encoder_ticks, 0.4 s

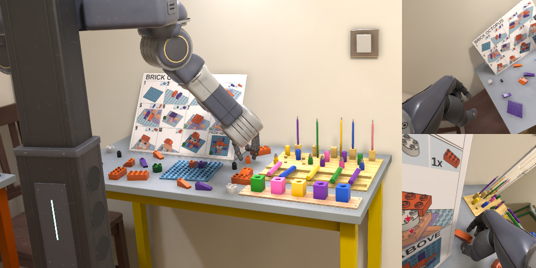R joints 44 41 -77 79 3 -96 98, 514 -301 21, 0 0 -100, 32 -95 0, 15, tips 15 25 124, 15 68 125, 6 43 74, -10 40 66, -21 39 59. L joints 91 86 -68 120 86 -76 19, 403 319 312, 0 -1 -100, -99 17 0, 14, tips 15 -26 124, 15 -68 126, 6 -44 74, -10 -40 66, -21 -39 60. Torso joints 602. Base. Camera -1179 -675 600, 92 29 -27, 28 -96 -7
2543,2510,1177,2949,2077,950,3167,15,15,25,124,15,68,125,6,43,74,-10,40,66,-21,39,59,3082,3026,1278,3409,3024,1181,2266,14,15,-26,124,15,-68,126,6,-44,74,-10,-40,66,-21,-39,60,602,0,0,2048

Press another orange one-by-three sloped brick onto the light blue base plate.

2544,2510,1177,2950,2077,950,3167,8,15,29,124,15,63,125,6,44,74,-10,41,66,-21,39,59,3082,3026,1278,3409,3024,1181,2266,15,15,-26,124,15,-67,126,6,-44,74,-10,-41,65,-21,-39,60,602,0,0,2048
